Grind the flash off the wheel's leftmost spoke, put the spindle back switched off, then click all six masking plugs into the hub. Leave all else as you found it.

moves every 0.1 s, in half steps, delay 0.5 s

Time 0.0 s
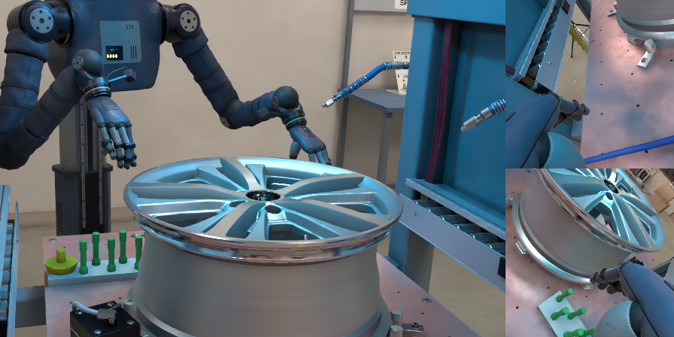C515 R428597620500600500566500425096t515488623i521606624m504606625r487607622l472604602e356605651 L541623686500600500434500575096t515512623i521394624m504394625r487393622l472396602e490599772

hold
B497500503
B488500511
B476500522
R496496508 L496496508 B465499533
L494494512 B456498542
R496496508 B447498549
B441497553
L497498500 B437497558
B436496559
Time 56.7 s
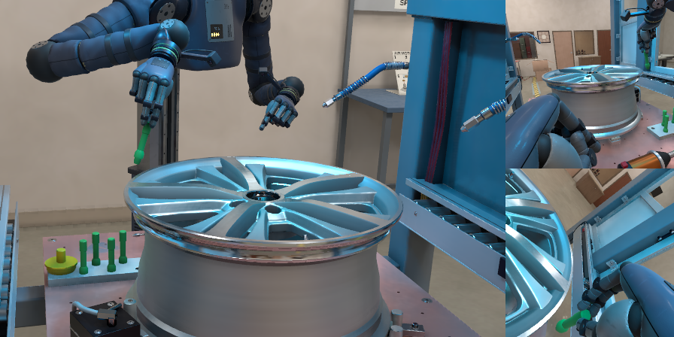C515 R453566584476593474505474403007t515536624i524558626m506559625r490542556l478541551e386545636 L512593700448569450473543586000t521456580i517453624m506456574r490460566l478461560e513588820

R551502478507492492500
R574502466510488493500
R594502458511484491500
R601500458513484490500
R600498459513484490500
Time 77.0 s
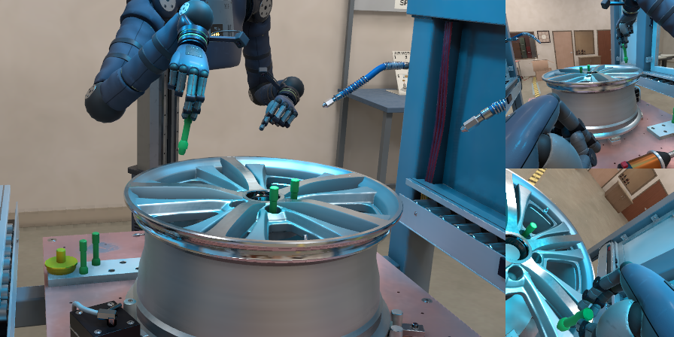C515 R478561576487598485521488403007t515535624i524558625m506557625r490543556l478542550e425567631 L512593700448569450473543586000t521456580i517453624m506456574r490460566l478461560e513588820

R568538483505492494500
R543540490502496496500
R524532495
R509520498
hold
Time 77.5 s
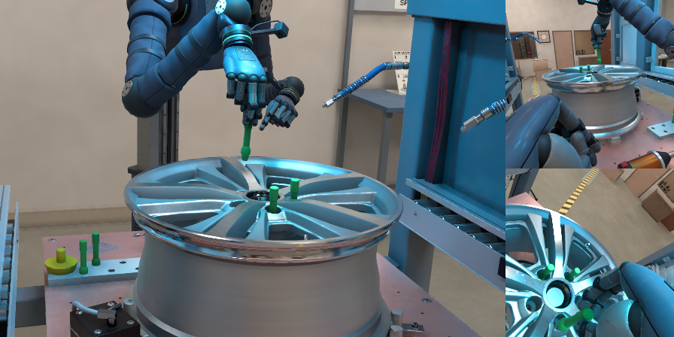C515 R504561570497600497535499406007t515535624i524558625m506557625r490543556l478542550e443563627 L512593700448569450473543586000t521456580i517453624m506456574r490460566l478461560e513588820

Rt500513495
hold
R501504502
R500520500499500498500
R500540500496500498500
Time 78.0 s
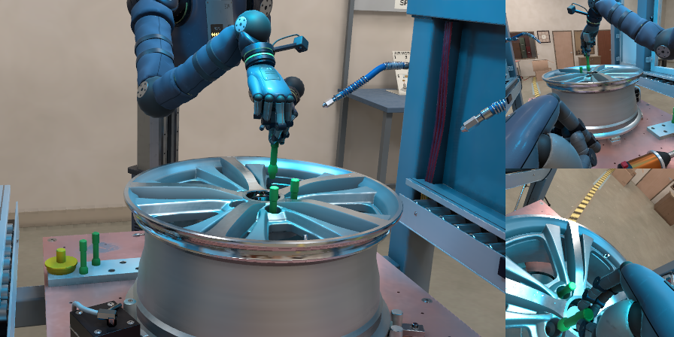C515 R515569567499600500539500408007t515535624i524558625m506557625r490543556l478542550e449563629 L512593700448569450473543586000t521456580i517453624m506456574r490460566l478461560e513588820

R498554501496500498500
R500556500
R499546498
R500536500
R500528500
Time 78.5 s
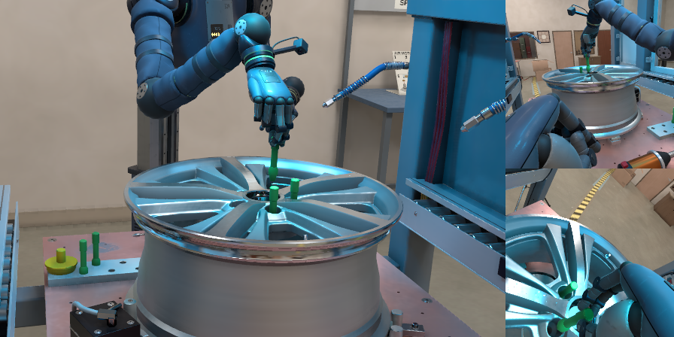C515 R515572567500600499539499408007t514535624i524558625m506557625r490543556l478542550e448566630 L512593700448569450473543586000t521456580i517453624m506456574r490460566l478461560e513588820

R500522500
R501512502
R500504503
hold
hold
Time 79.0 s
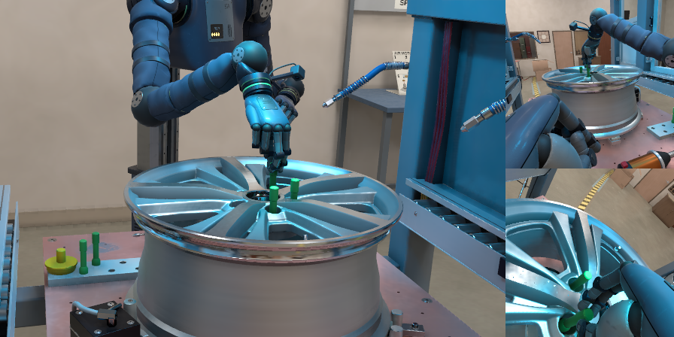C515 R515584567501600498539498408007t514535624i524558625m506557625r490543556l478542550e445570633 L512593700448569450473543586000t521456580i517453624m506456574r490460566l478461560e513588820

R500500500t500510497i499494498m500495498
R500498500t500503499i500498499m500498499
Rt500499500i500501500m500501500
R500492500t500498500i500502500m500502500
R500470500t500497500i500503500m500503500
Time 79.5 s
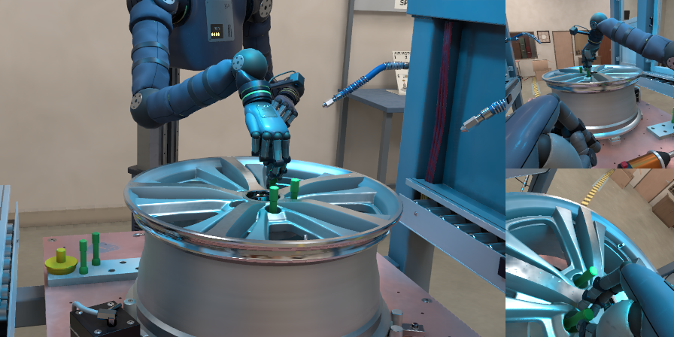C515 R515587567501600498539497408007t514535624i524558625m506557625r490543556l478542550e445571634 L512593700448569450473543586000t521456580i517453624m506456574r490460566l478461560e513588820

R496450501t500496500i500504500m500504500
R468444507500504500500t501492500i500509500m500510500r500500503l500498504
R435452514500506500500t501494500m500508500r500499504l500499503
R409474519498508501500r500498507l501498505
R396494522498508501500r500499504l501499503
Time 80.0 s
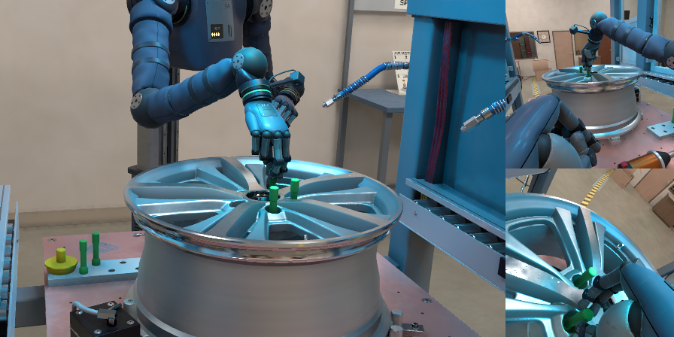C515 R515586567501600498539498408012t514533624i524560625m506559625r490543556l478542550e445571634 L512593700448569450473543586000t521456580i517453624m506456574r490460566l478461560e513588820

R391504523500510500500r500501503l500500502
R393504521500510500500r500500502l500500502
R394504523500510500500r500500502
R394504523500508500500l500500502
R394506523498508501500r500500502
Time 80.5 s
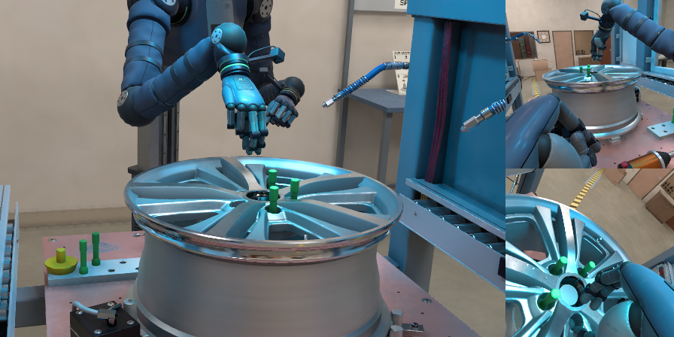C515 R500575570501600496534496406028t515525624i524569625m506568625r490541562l478540555e437570633 L512593700448569450473543586000t521456580i517453624m506456574r490460566l478461560e513588820

R393506521498510501500r500499501l501500501
R393504521500510500500r500499501
R393504521500510500500l501500501
R394510523498510501500
R397518523498510501500
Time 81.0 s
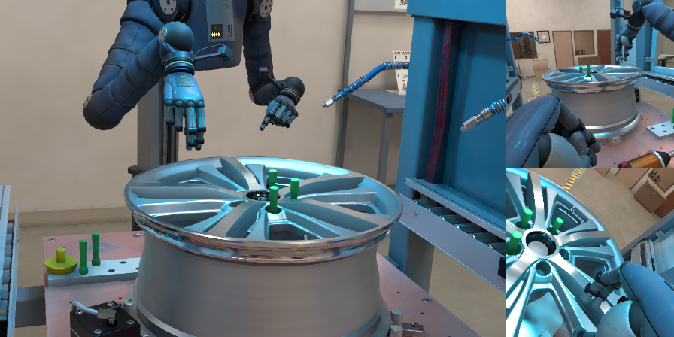C515 R471576576501600495526495404029t515525624i524569625m506569625r490541565l478540558e415575642 L512593700448569450473543586000t521456580i517453624m506456574r490460566l478461560e513588820

R404536526496508501500
R415556524493506500500l500499500
R434578523492504499500
R452592519490502500500e497518601
R465600517490502500500
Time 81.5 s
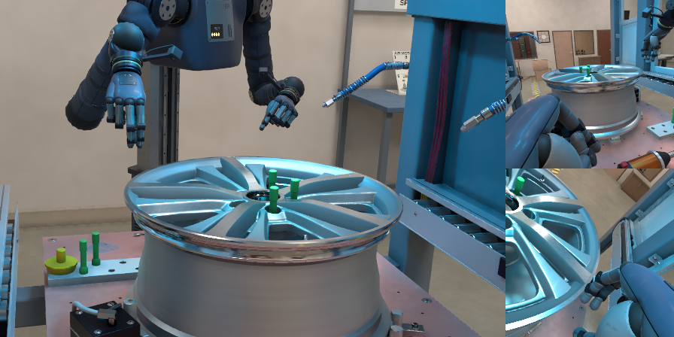C515 R442578581501600493517493402029t515525624i524569625m506569625r490540566l479540559e401579658 L512593700448569450473543586000t521456580i517453624m506456574r490460566l478461560e513588820

R471604515
R476604511506504501500
R478602507516508501500
R482590503518508501500
R487574500517506502500
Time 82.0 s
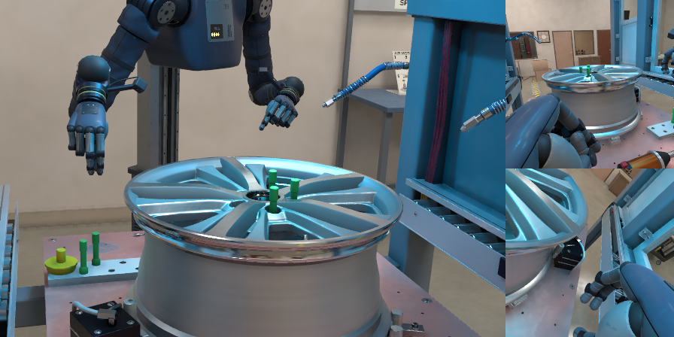C515 R423597587502599486513486402029t515525624i524569625m506569625r490540566l479539559e396585684 L512593700448569450473543586000t521456580i517453624m506456574r490460566l478461560e513588820

R491552502511504501500
R494532502506504501500
R497514502503502500500
R500504500
hold
